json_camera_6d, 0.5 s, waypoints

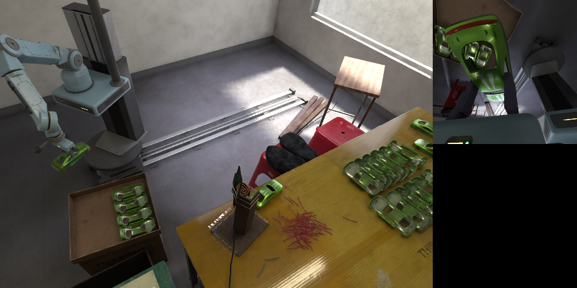R -719 34 1283, -2 68 73, -87 -37 32, 45. Base. Camera 1807, 1 -68 -73
{"arm": {"position": [-0.719, 0.034, 1.283], "rotation": [-0.485, 0.635, -0.601, -0.874, -0.366, 0.319], "gripper": 0.045}, "base": [0.000, 0.000, 0.000]}

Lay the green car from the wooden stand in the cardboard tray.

{"arm": {"position": [-0.720, 0.117, 1.371], "rotation": [-0.485, 0.636, -0.601, -0.874, -0.365, 0.320], "gripper": 0.036}, "base": [0.000, 0.000, 0.000]}
